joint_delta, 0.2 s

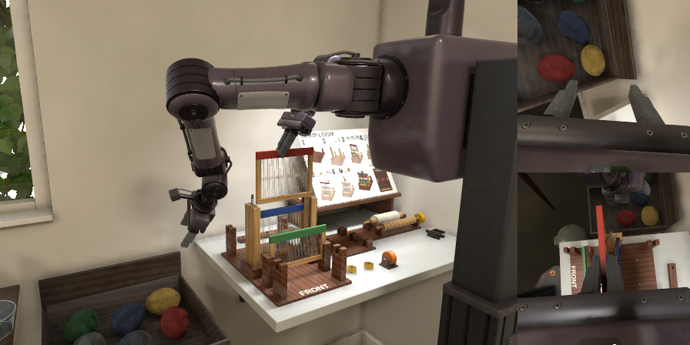R joints 95 11 -83 98 -64 6 -89, 411 175 368, 0 54 -84, 100 0 0, 7. L joints 94 72 -131 103 -25 -34 5, 528 425 136, 57 23 -79, 82 -28 50, 70. Torso joints 805. Base. Camera -480 743 537, 85 -48 -21, -49 -87 0

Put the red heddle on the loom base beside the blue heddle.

R498501499501501499499493 B500500500
